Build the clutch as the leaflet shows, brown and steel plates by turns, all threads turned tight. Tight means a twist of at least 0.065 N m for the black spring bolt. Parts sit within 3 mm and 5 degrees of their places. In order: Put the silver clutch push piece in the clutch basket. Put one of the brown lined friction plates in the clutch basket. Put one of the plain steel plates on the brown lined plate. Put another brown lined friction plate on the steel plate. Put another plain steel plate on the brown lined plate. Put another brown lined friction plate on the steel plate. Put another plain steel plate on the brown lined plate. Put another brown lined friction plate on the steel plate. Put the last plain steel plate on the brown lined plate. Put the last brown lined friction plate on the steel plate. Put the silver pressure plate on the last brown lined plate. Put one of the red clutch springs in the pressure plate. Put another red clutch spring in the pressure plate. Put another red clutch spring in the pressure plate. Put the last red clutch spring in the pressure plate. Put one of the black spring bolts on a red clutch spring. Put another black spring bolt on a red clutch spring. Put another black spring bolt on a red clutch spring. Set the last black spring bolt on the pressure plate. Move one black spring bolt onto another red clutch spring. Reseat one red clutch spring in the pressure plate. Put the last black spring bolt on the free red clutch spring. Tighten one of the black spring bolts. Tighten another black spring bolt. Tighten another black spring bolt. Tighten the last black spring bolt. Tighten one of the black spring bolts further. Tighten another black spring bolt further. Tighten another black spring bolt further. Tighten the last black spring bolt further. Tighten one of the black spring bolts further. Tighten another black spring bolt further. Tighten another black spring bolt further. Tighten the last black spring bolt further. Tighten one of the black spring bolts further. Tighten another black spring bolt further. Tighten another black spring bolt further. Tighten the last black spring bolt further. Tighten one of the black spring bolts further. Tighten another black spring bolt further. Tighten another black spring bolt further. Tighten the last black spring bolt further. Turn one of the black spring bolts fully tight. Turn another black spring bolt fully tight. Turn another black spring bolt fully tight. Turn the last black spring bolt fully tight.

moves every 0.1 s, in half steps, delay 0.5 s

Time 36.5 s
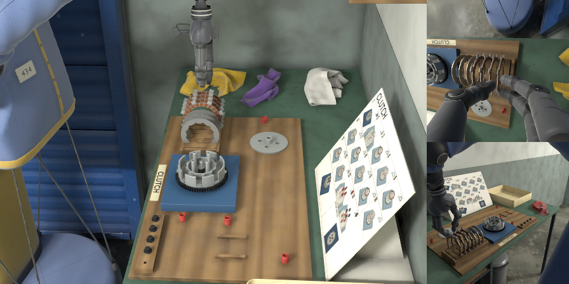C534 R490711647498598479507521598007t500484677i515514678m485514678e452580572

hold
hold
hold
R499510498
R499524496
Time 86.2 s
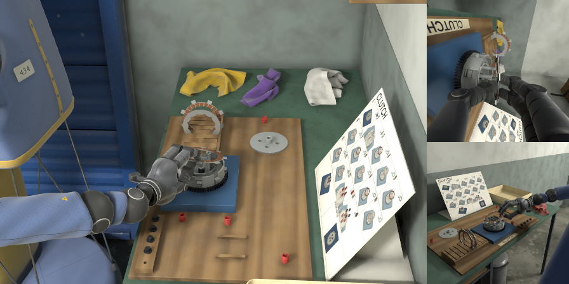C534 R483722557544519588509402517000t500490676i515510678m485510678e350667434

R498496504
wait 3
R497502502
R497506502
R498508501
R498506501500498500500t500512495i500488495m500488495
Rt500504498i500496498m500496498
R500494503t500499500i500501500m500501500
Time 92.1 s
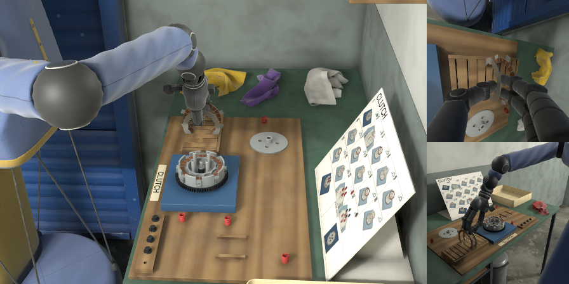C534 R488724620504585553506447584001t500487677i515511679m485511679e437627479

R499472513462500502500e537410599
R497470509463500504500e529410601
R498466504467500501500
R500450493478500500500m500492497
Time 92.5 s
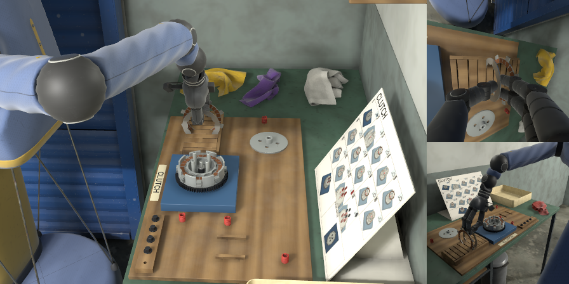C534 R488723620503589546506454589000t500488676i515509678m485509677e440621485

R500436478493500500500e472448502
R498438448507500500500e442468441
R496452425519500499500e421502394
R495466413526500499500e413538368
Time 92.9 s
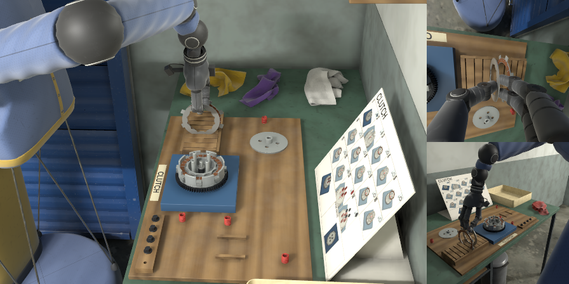C534 R488718621501597523507477597000t500489676i515508677m485508677e446603504

R499476415529500499500e413560365
R501482421530500498500e412570374
R499488425530500498500e410576382
R497494426535500498500e404588387
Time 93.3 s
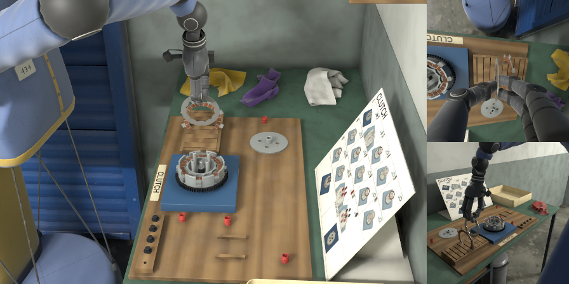C534 R487707611502597525507475597000t500489676i515508677m485508677e435597495

R498502428539500497500e400602392
R501512428542500497500e402608405
R502516430545500498500e402610415
R502524426552500498500
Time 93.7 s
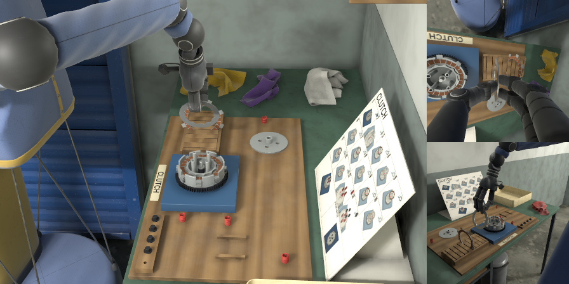C534 R487703594503589545506455589000t500489676i515508677m485508677e417609470

R501530421557500497500
R502536423555500496500
R502540433553500495500
R499542447548500496500
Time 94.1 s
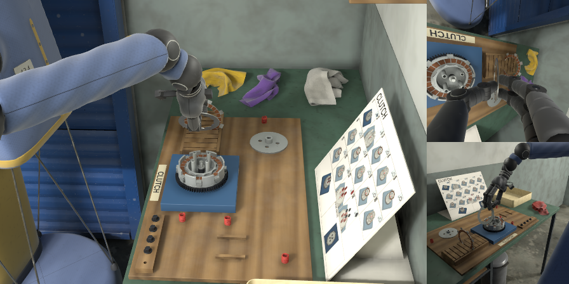C534 R488704580505572569505431572000t500489676i515508677m485508677e397630450

R498542462540500499500e466576487
R499540474530500498500e482556495
R499532488516500499500t500513494i500493497
R498526497507500500500
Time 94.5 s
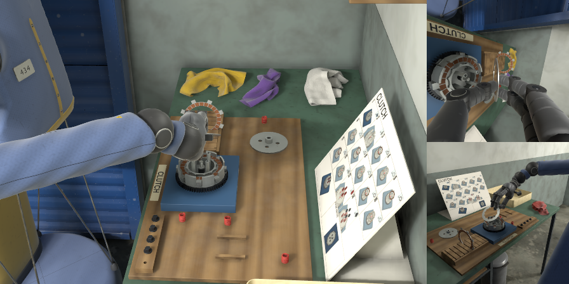C534 R488711564506541591503409541000t500489676i515508677m485508677e378654439

R498522501503500500500
R498518501
R500510503
hold
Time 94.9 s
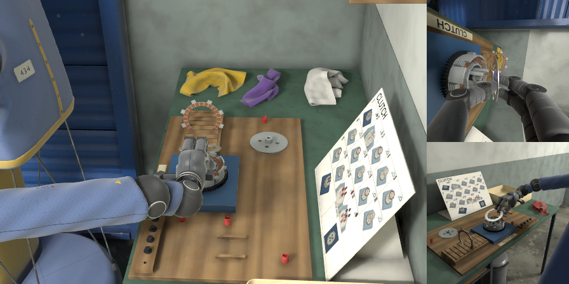C534 R488718558507520598502402520000t500489676i515508677m485508677e373665437

hold
hold
R498502501
R498508501
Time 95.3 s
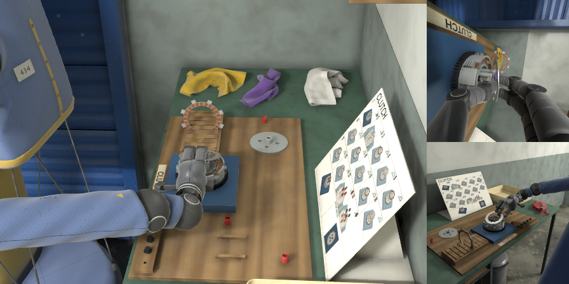C534 R488723557507519598502402519000t500489676i515508677m485508677e374667438

R500510503
R500506503t500510495i500494498m500494498
R501500502t500503498i500498499m500498499
R501496502t500499500i500501500m500501500
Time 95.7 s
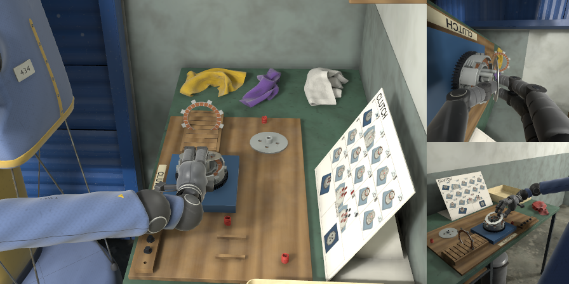C534 R488723557507519598502402519000t500489676i515508677m485508677e374667438

R500492503499500498500t500498500i500502500m500502500
R498490501494500499500t500497500i500503500m500503500
R499490498488500501500t500497500i500504500m500504500
R499490496484500501500t500497500i500503500m500503500
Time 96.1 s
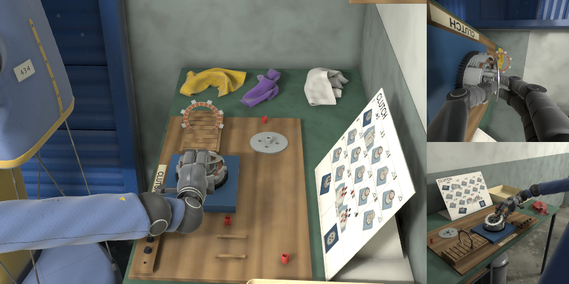C534 R488725557506519598502402519000t500489676i515508677m485509677e375668438

R498490487472500502500
R497490478460500501500
R499488481450500501500
R499488491443498503500
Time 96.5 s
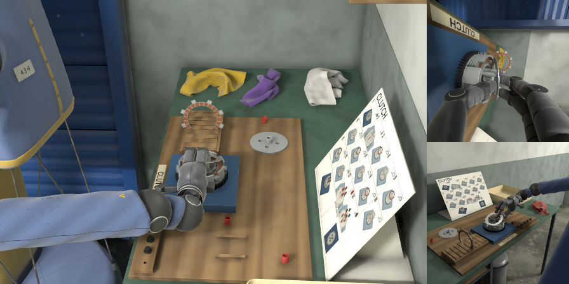C534 R488724557506523597502403523004t500485676i515511677m485512677e375666438

R498492501436498506500t500501500
R499504508426500505500t500500501i500502500m500502500
R499518513427500504500e595394556
R501524512435498504500t500499501i500503501m500503501e600404562
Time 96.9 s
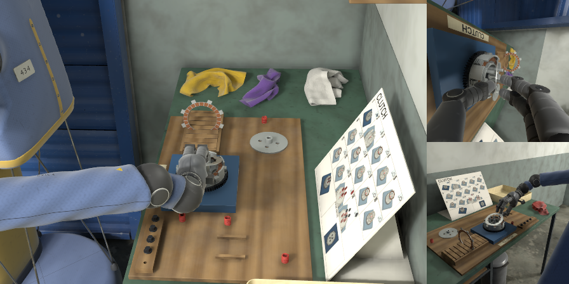C534 R488723553506550586503413550007t500483676i515513677m485513677e376654438

R500526510451500503500t500499500e584432558
R500520507465500502500
R496512505477500502500
R498502504
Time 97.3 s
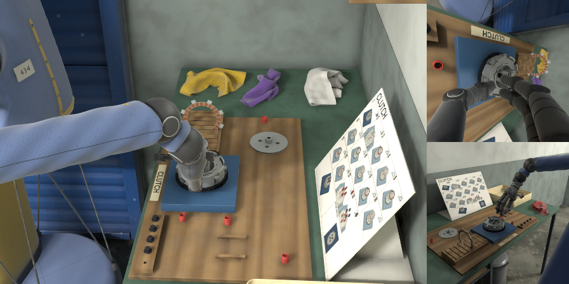C534 R488725553504581559506441581009t500483677i515514677m485515677e390635446

R499488506493500500500t500499500
R499468506496500501500
R499440516496500501500
R498412528496500501500e501452519
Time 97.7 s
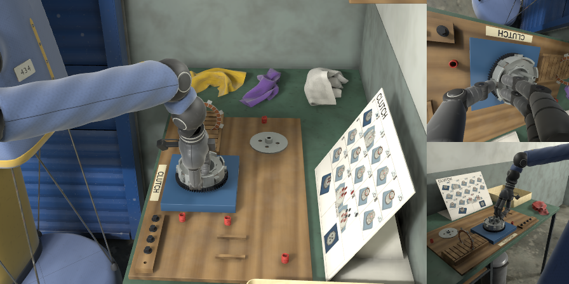C534 R488730553502594535506465593011t500483677i515516678m485516678e403624455

R495410555500500500500e507452524
R491426589507500500500e521470527
R489450613510500500500e535484529
R489462625
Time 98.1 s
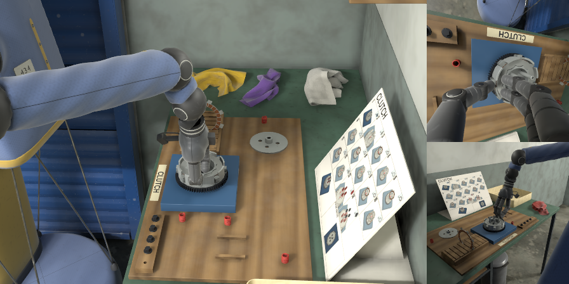C534 R488725554502595532507468595012t500482677i515516678m485516678e404620457

R493470629500502500500
R497478632491502501500e584460585
R499486628484500501500e594448610
R502494615478500500500e591446624
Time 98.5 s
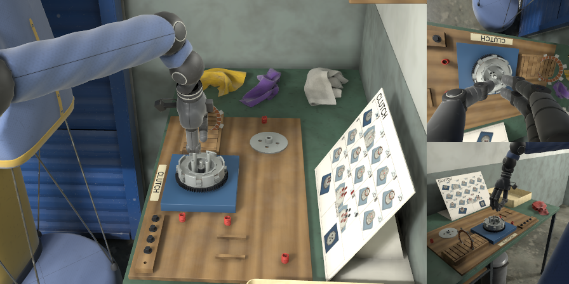C534 R487709570502594534507466594012t500482677i515516678m485516678e409611463

R503500603477500502500e584452627
R503502598475500503500e579454638
R505502594474500501500e569454644
R503506588476500500500e558464640
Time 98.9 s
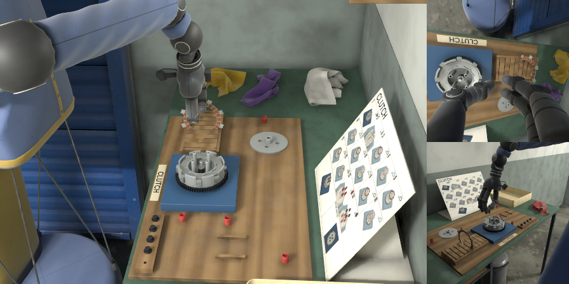C534 R486705596502596528508471596012t500482677i515516678m485516678e426602481

R502512577480500499500e550478624
R502520555486500500500e537494589
R502522530
R499520513
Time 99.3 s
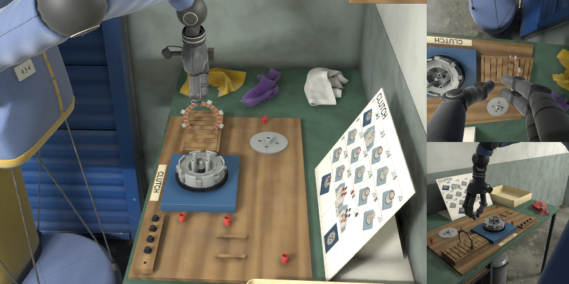C534 R488706615500599511508489599012t500482677i515516678m485516678e443592510

R498510501
R497504502
hold
hold
